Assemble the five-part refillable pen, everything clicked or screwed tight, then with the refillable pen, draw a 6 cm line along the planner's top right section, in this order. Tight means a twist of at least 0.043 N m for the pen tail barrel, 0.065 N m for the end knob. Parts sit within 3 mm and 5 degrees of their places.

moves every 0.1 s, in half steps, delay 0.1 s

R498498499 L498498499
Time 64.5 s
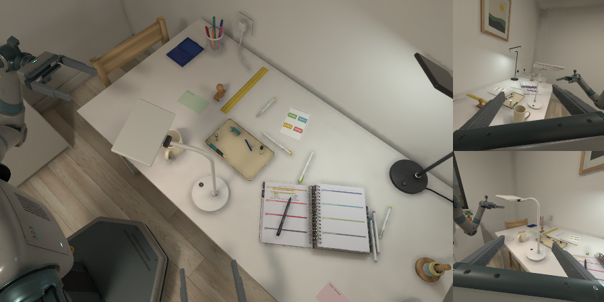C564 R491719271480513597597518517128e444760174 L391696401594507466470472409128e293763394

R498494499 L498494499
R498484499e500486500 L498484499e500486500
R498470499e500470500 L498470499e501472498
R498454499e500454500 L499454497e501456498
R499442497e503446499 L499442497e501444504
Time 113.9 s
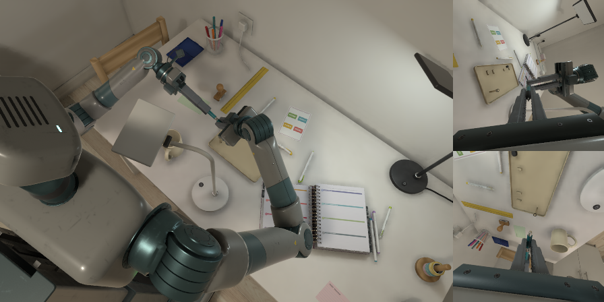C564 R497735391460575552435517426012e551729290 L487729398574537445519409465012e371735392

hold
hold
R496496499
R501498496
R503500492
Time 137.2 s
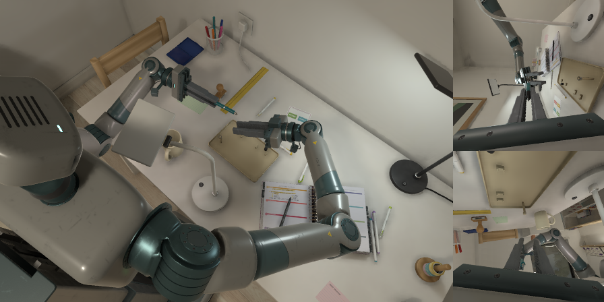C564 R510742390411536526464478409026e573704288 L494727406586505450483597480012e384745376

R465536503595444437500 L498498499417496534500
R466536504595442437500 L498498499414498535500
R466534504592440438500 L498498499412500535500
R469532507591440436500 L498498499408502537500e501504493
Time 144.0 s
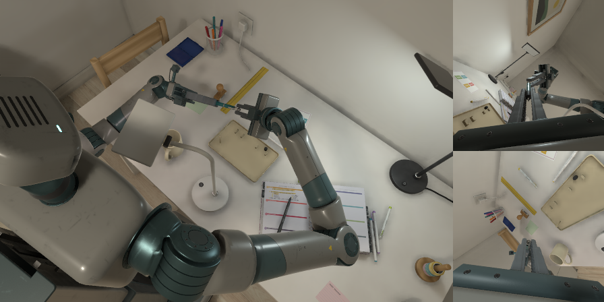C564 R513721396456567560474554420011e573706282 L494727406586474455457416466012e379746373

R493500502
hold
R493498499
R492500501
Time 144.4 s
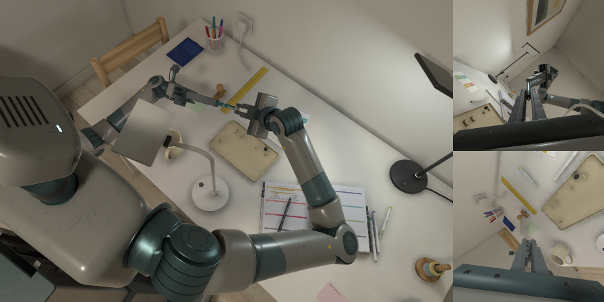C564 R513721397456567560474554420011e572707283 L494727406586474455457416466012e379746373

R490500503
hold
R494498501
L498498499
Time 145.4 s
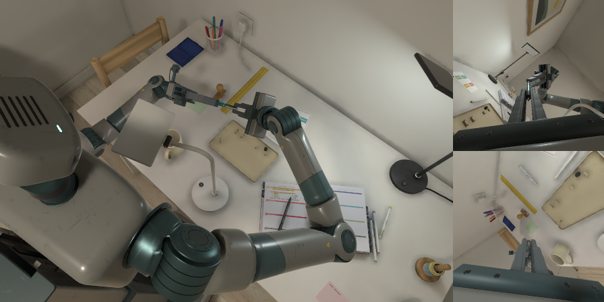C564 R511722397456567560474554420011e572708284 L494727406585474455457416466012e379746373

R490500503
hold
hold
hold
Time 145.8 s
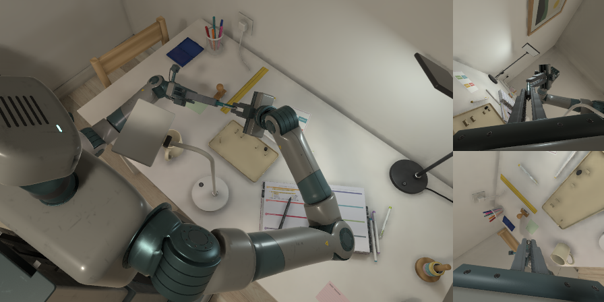C564 R510722398456567560474554420011e571708286 L494727406586474455457416466012e379746373

R497498500500500500515
hold
hold
hold
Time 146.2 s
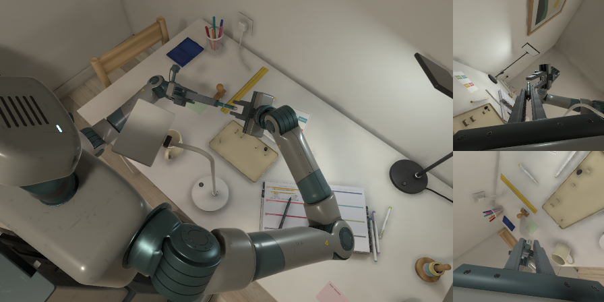C564 R509722398456567560474554420026e571708286 L494727406586474455457416466012e379746373

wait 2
R501496496
R511486486
R525480474502496494500
R544500463503486467500
R558532459507476437500
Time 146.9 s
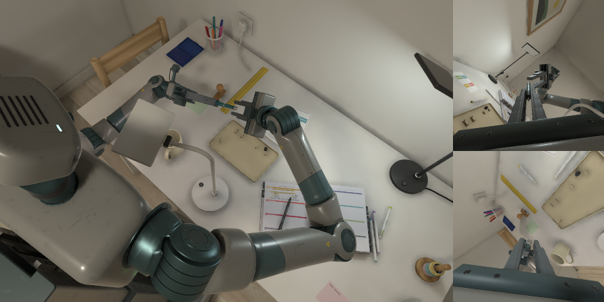C564 R511720396456567560475555420026e572707284 L494727406585474455457416466012e379746374

R562574467506466418500
R561602477504460414500e511484499
R560620486500456416500e503494505
R561624490497454416500e499502507
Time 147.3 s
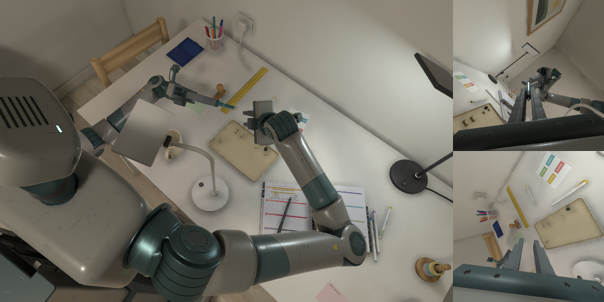C564 R521730391476579556513560421026e576702282 L494727406586474455457416466012e379746374

R567622489494452417500e495506509
R570618489491448417500e494506511
R572610486489446417500e497504510
R570600486488444422500e496502512
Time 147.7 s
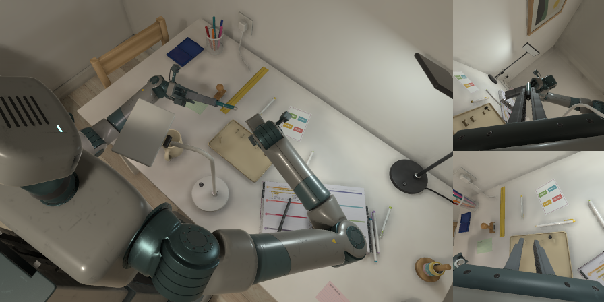C564 R533752389502586551560540431026e575702283 L494727406586474455457416466012e379746374

R553580488488452435500
R532560492489464453500
R514534495494480472500
hold
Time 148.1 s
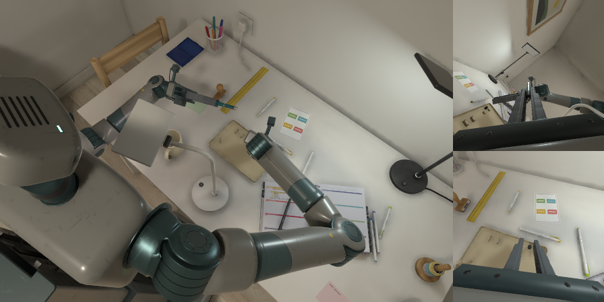C564 R543767388522584549588505452026e575703284 L494727406586474455457416466012e379746374

hold
hold
R498518499500500500492
R499536502
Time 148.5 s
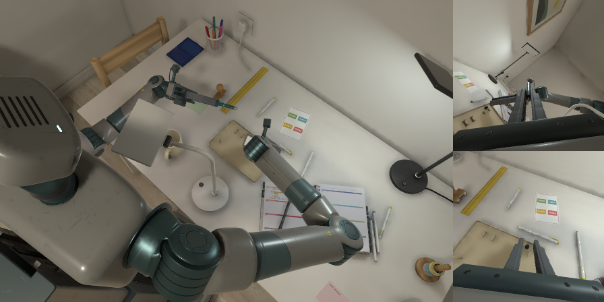C564 R544769387525584549589500455026e574704285 L494727406586474455457416466012e379746374

R499544502
R499536502
R498520499
hold
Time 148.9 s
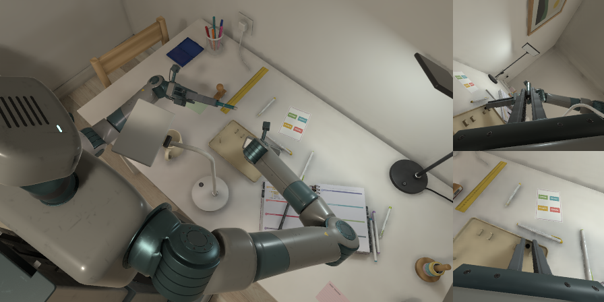C564 R544776388525584549589499455018e572707284 L494727406586474455457416466012e379746374

hold
hold
R498498499500500500481
hold
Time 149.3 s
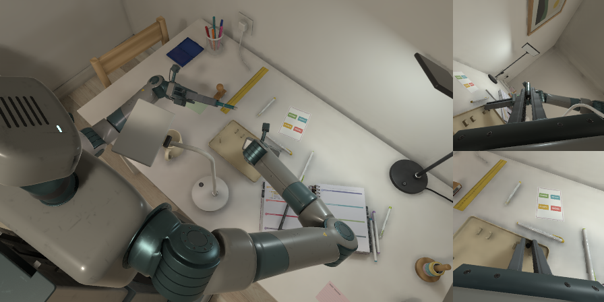C564 R544777388525584549590500455018e572707284 L494727406586474455457416466012e379746374

hold
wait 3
R498474499
R497448500501504506500e513476505
R482416506506520528500e518470504
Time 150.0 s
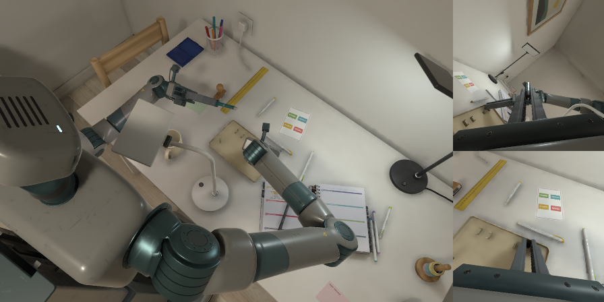C564 R543776388525584549590500455012e572707284 L494727406586474455457416466012e379747374

R465398513508538555500e517472501
R441388517511556580500e511484496
R426380523510564594500e505492497
R422374522508566600500e505494494
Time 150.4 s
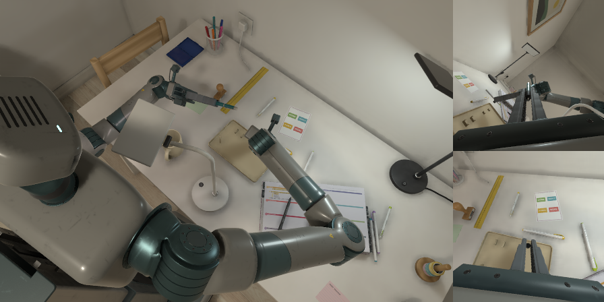C564 R539761389512586549577523440012e575703284 L494727406585474455457416466012e379746374

R428368517504562602500
R439362510499558601500
R448362505498552600500
R455380505494546595500
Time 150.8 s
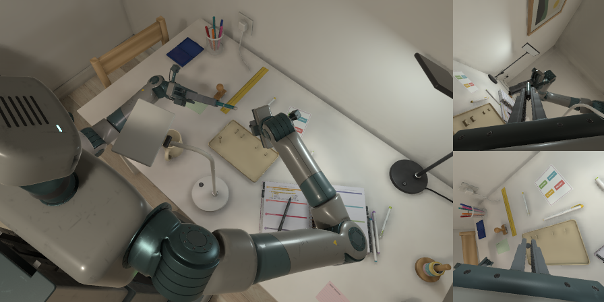C564 R526739393480582553524557421012e576702282 L494727406585474455457416466012e379746374

R459408506492536585500
R462450513493522558500
R465480516
R473498512
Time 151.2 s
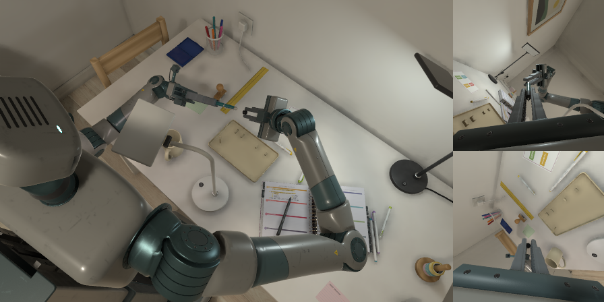C564 R519722394454568557476553418012e575703279 L494727406586474455457416466012e379746374

R485502506
hold
hold
hold
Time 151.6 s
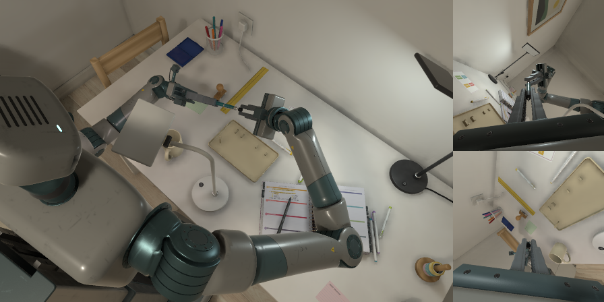C564 R516722396452566558473551419012e574705281 L494727406586474455457416466012e379746374

hold
R496498499500500500504
R494500501
R494500501502500501500
R494500501
R494498501
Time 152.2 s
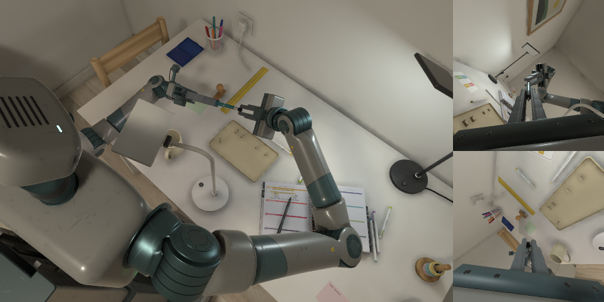C564 R516722396452566558473551419012e574705281 L494727406586474455457416466012e379746374

R494498501
R493500502
R490500503
R490500503
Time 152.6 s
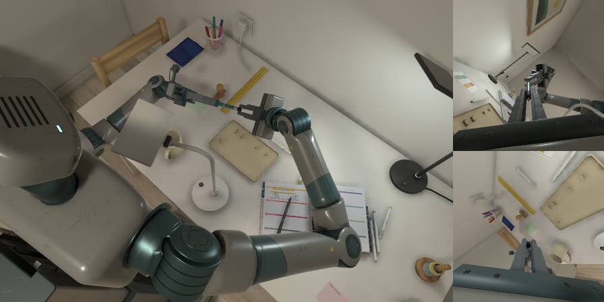C564 R515722396452566558473552419012e574706281 L494727406586474455457416466012e379746374

R490500503
R493500502e502496507
hold
hold
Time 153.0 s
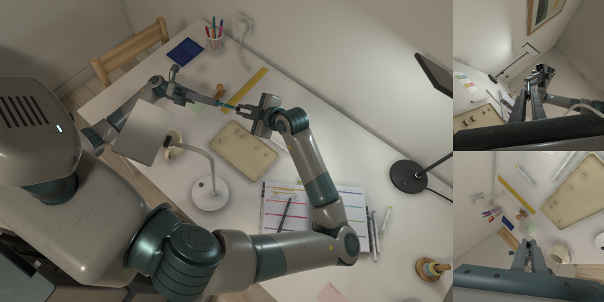C564 R514723397452566558473552419012e573706282 L494727406586474455457416466012e379746374

hold
L501498496540488478500
L501498496579476458500
L501498496610466441500e542510472
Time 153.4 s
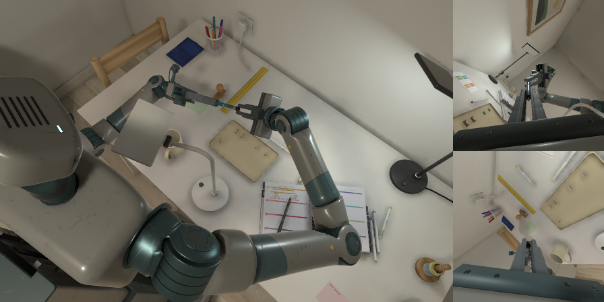C564 R514723397452566558473552419012e574705282 L494727406586474455456419462012e379747373

L502498497618464437500
L501498498621464437500
L501498498622464435500
L501498498622464435500
